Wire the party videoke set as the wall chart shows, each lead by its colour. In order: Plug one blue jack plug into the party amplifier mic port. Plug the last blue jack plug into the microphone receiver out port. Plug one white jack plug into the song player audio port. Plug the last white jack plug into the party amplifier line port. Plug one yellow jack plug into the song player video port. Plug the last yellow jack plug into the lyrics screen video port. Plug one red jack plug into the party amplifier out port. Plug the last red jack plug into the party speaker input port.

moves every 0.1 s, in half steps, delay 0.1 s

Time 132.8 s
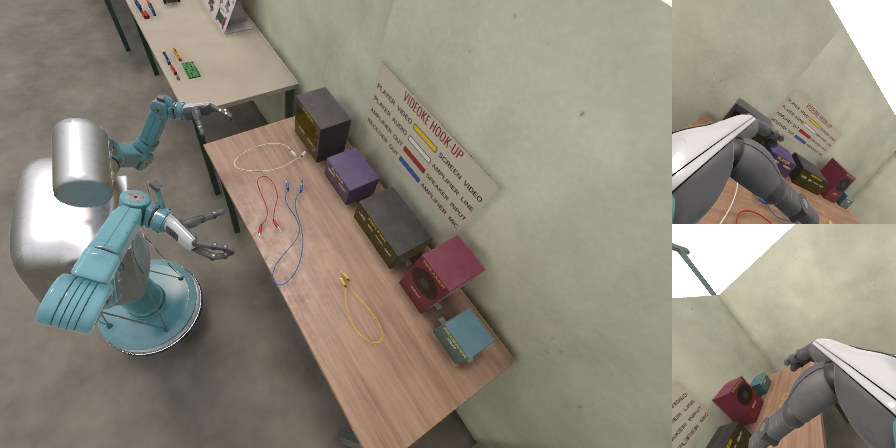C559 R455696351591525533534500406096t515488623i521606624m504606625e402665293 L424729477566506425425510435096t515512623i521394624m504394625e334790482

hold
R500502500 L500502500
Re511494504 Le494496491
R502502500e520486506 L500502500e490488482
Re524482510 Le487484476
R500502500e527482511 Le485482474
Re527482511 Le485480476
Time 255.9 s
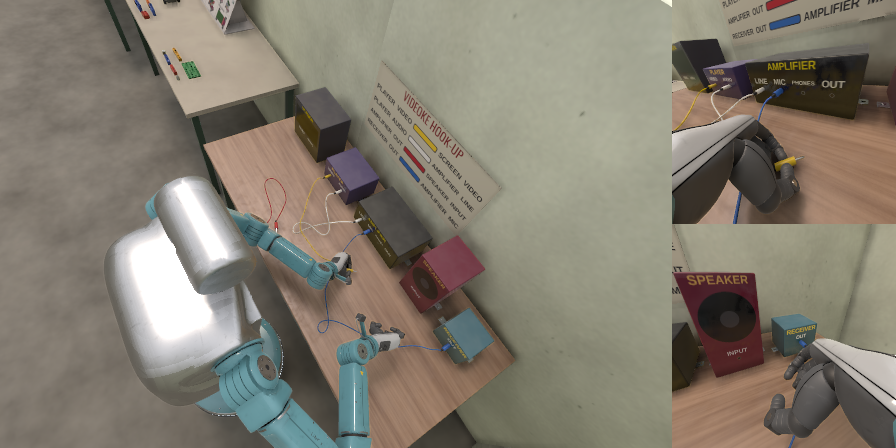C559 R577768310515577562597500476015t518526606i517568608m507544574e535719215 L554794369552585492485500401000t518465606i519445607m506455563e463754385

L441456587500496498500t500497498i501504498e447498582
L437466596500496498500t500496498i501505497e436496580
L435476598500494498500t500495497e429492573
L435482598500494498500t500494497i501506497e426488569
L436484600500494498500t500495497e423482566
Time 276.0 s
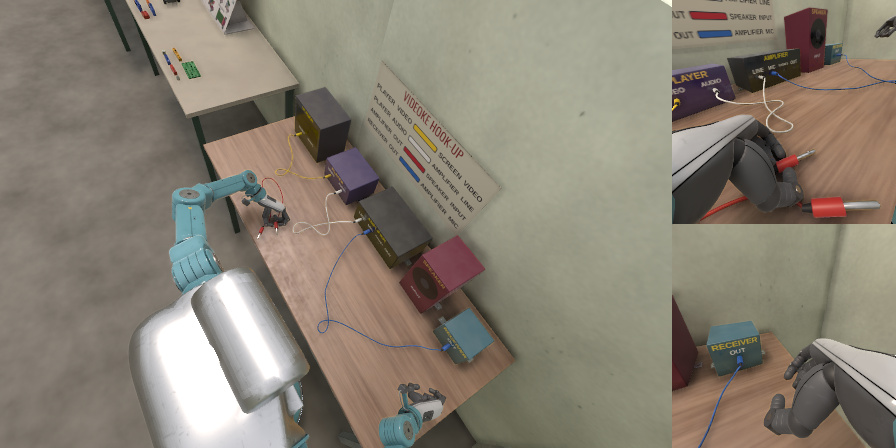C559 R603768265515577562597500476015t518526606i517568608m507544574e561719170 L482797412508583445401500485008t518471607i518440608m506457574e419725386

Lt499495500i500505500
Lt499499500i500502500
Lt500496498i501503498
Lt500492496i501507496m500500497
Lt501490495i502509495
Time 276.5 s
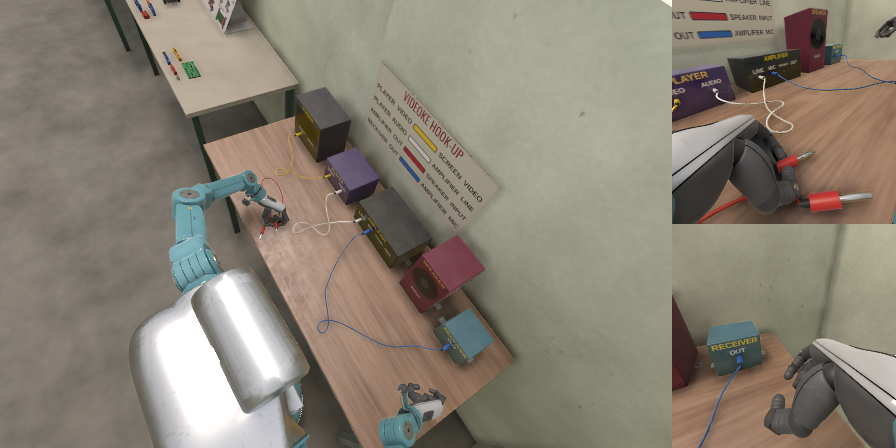C559 R603768265515577562597500476015t518526606i517568608m507544574e561719170 L482797412508583445401500485004t518469607i519443608m507457574e419725386

L498502498m500500497
Lt500491496i502510495m500500497
L496500499m500500497
Lm500500497
L496500501
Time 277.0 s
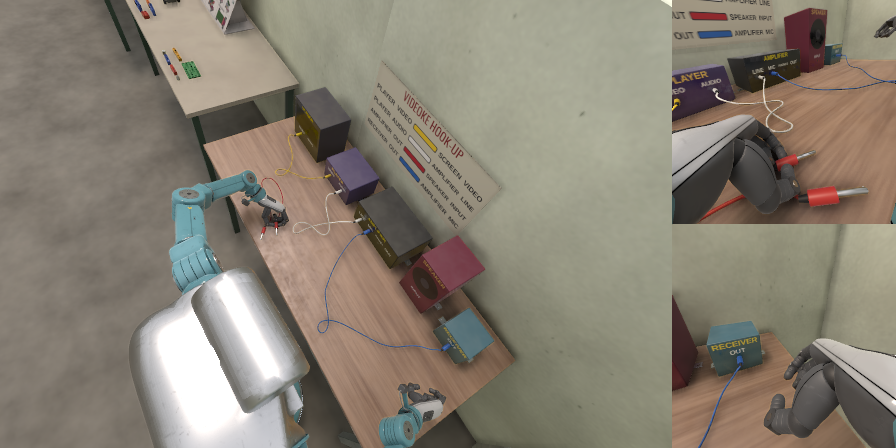C559 R603768265515577562597500476015t518526606i517568608m507544574e561719170 L481797412508583445401500485002t518466606i519443608m507456569e419725386

Lt500494497i501508496m500500497
Lt500497499i500506498m500500497
Lm500500497
Lt500496498i501507497m500499498
Lt500494497i501508496m500499498
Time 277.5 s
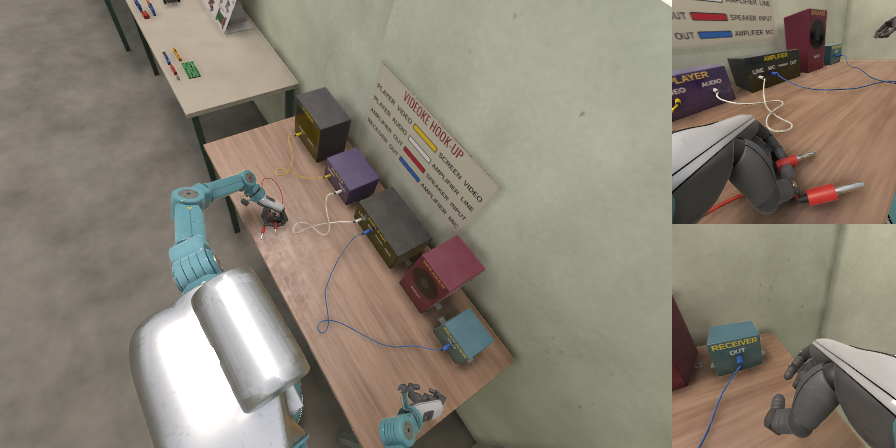C559 R603768265515577562597500476015t518526606i517568608m507544574e561719170 L481797412508583445401500485002t518466607i518443609m507456565e419725386

Li502509496
Lt500492496i502510495
Lt501491496i502510494
Lt501490495i502511493
Li502511494e501510496
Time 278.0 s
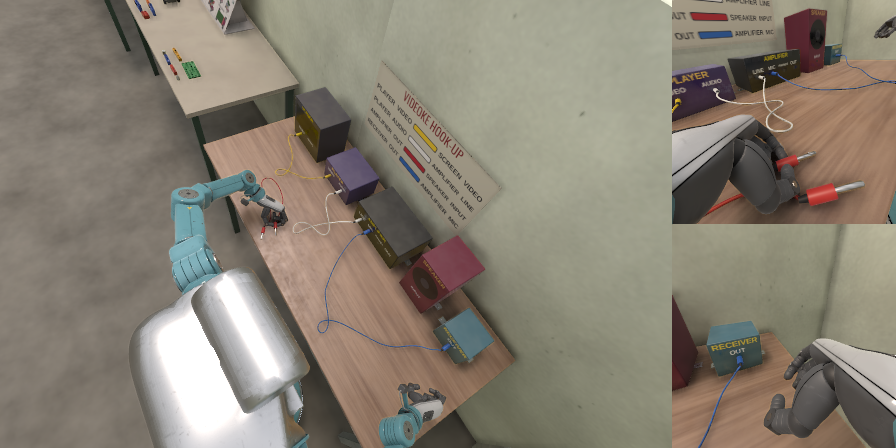C559 R603768265515577562597500476015t518526606i517568608m507544574e561719170 L481797412509583445401500485002t518466606i519443609m507455563e419725386

Le500520490
Lt501491496i502510495e500528488
Lt501492496i502509495e499528486
Li502510495e501528485
Lt500491496i501510494e503528485
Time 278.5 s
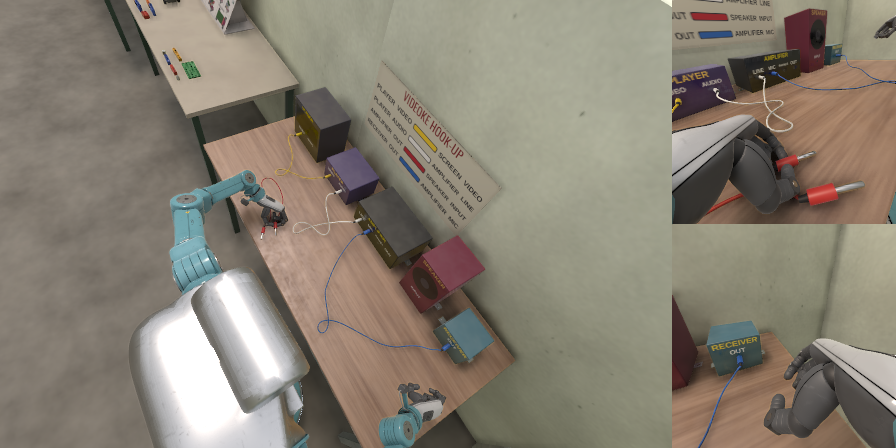C559 R603768265515577562597500476015t518526606i517568608m507544574e561719170 L481797412509583445401500485002t518466606i519443609m507455563e418730383

L500500498t500493497i501509496e505530483
L507482495500496500500t500494497i501508496e491518483
L517460491500490500500i501507496e471496487
L541450480500474500500t500495498i501507496
L569450466498456500500
